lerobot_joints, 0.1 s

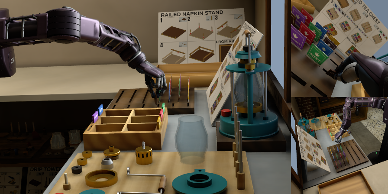R joints 99 38 -114 95 56 -61 84, 593 -158 885, 0 0 -100, 98 -22 0, 1, tips 11 32 105, 20 43 106, 6 47 105, -8 33 52, -17 33 47. Torso joints 604. Base. Camera 402 -1701 1263, 10 97 -24, 99 -12 -6
{"j1.pos": 99.4, "j2.pos": 38.5, "j3.pos": -114.5, "j4.pos": 95.5, "j5.pos": 56.4, "j6.pos": -61.0, "j7.pos": 83.7, "grip.pos": 1, "thumb_x.pos": 11.4, "thumb_y.pos": 31.5, "thumb_z.pos": 105.2, "index_x.pos": 19.6, "index_y.pos": 43.4, "index_z.pos": 105.8, "middle_x.pos": 5.6, "middle_y.pos": 46.6, "middle_z.pos": 105.0, "ring_x.pos": -7.9, "ring_y.pos": 33.5, "ring_z.pos": 52.2, "little_x.pos": -17.4, "little_y.pos": 33.0, "little_z.pos": 47.1, "t1.pos": 604.4, "forward.pos": 0.0, "left.pos": 0.0, "turn_left.pos": 0.0}

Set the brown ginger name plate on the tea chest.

{"j1.pos": 103.8, "j2.pos": 46.6, "j3.pos": -116.4, "j4.pos": 104.0, "j5.pos": 56.6, "j6.pos": -62.5, "j7.pos": 82.3, "grip.pos": 0, "thumb_x.pos": 13.6, "thumb_y.pos": 42.4, "thumb_z.pos": 101.8, "index_x.pos": 19.3, "index_y.pos": 41.7, "index_z.pos": 104.1, "middle_x.pos": 5.3, "middle_y.pos": 44.1, "middle_z.pos": 103.6, "ring_x.pos": -7.9, "ring_y.pos": 33.5, "ring_z.pos": 50.9, "little_x.pos": -17.2, "little_y.pos": 33.0, "little_z.pos": 45.6, "t1.pos": 605.9, "forward.pos": -0.1, "left.pos": -0.1, "turn_left.pos": 0.0}
